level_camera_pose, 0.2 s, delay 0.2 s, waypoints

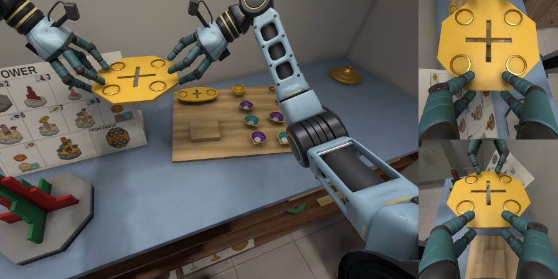R -78 264 460, -81 58 -12, -15 0 99, 43, tips 19 -30 131, 19 30 131, -19 30 131, -19 -30 131. L -272 269 430, 49 87 8, 16 0 -99, 44, tips 19 30 131, 19 -30 131, -19 -30 130, -19 30 131. Base. Head -15 49. Camera 1346, 0 76 65, 100 0 0
R481566365419558488485500599043t500500500i500500500m500500500r500500500 L432567357549587508516500401044t500500500i500500500m500500500r500500500 B500500500 E500500

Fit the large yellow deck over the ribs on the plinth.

R480566364419557488485500599044r500499501 L433567357550586508516500401045m500500501 B499517503
